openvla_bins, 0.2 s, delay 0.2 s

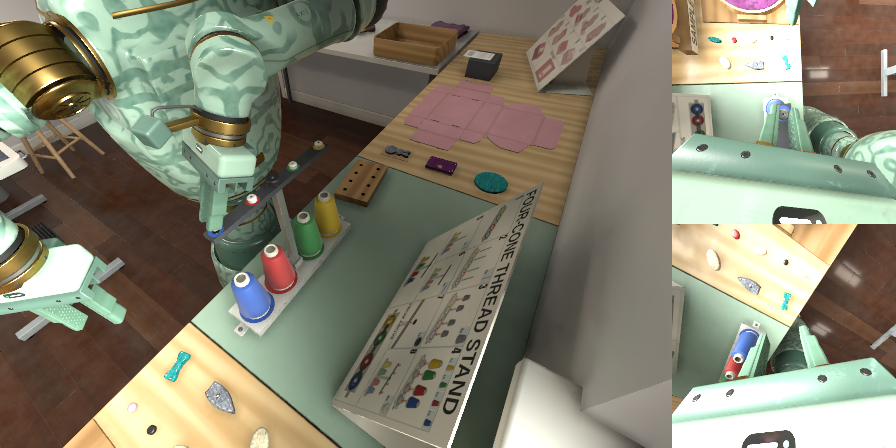R -320 123 400, 8 65 76, -99 16 -3, 42. L -182 -9 436, -29 82 49, -65 -55 52, 14. Base. Camera 604, -6 -66 -75

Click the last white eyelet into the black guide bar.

128 128 128 128 128 128 98 129 132 132 128 128 128 0 128 128 128
